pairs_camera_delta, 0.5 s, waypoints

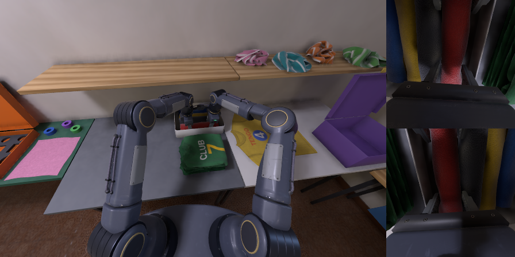R 104 -30 837, -11 59 80, -12 -81 57, 56. L -22 -18 827, 9 57 82, 12 81 -57, 53. Base. Head 0 48. Camera 654, 0 -67 -74

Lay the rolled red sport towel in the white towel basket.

R: position x=+0 y=-14 z=-18 rotation rx=+8.6 ry=-0.9 rz=+0.8 grip=-1 | L: position x=+1 y=-13 z=-18 rotation rx=+8.4 ry=-0.8 rz=+0.8 grip=+4 | base forward=+0 left=+0 turn_left=+0.0 | head pan=+0.1 tilt=+0.0
